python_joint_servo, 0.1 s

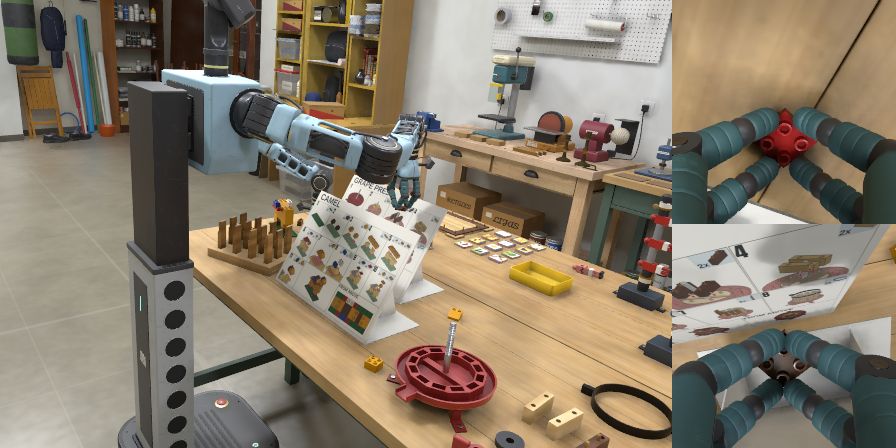R joints 66 55 -63 97 77 -98 139, 498 -281 1050, 1 -1 -100, -19 -98 0, 0, tips 20 -7 130, 19 8 130, -19 7 129, -19 -8 130. L joints 60 19 -96 61 71 -63 -105, 502 116 794, 0 0 -100, 89 45 0, 8, tips 19 13 128, 19 -11 128, -19 -11 127, -19 11 128. Torso joints 807. Base. Camera -590 -1370 1501, 58 74 -33, 80 -60 7
right.servo_j([1.154, 0.953, -1.105, 1.695, 1.337, -1.710, 2.426])
right.gripper.move(0.000)
right.move_thumb(0.020, -0.007, 0.130)
right.move_index(0.019, 0.008, 0.130)
right.move_middle(-0.019, 0.007, 0.129)
right.move_ring(-0.019, -0.008, 0.130)
left.servo_j([1.053, 0.332, -1.681, 1.070, 1.241, -1.104, -1.829])
left.gripper.move(0.008)
left.move_thumb(0.019, 0.013, 0.128)
left.move_index(0.019, -0.011, 0.128)
left.move_middle(-0.019, -0.011, 0.127)
left.move_ring(-0.019, 0.011, 0.128)
torso.move(0.807)
base.move(0.000, 0.000, 0.000)

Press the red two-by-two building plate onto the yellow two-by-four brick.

right.servo_j([1.155, 0.953, -1.105, 1.695, 1.338, -1.712, 2.426])
right.move_thumb(0.019, 0.002, 0.125)
right.move_index(0.019, -0.009, 0.121)
right.move_middle(-0.019, -0.008, 0.121)
right.move_ring(-0.019, 0.009, 0.121)
left.servo_j([1.071, 0.331, -1.710, 1.071, 1.265, -1.094, -1.825])
left.gripper.move(0.023)
left.move_thumb(0.019, 0.021, 0.131)
left.move_index(0.019, -0.021, 0.131)
left.move_middle(-0.019, -0.021, 0.131)
left.move_ring(-0.019, 0.022, 0.131)
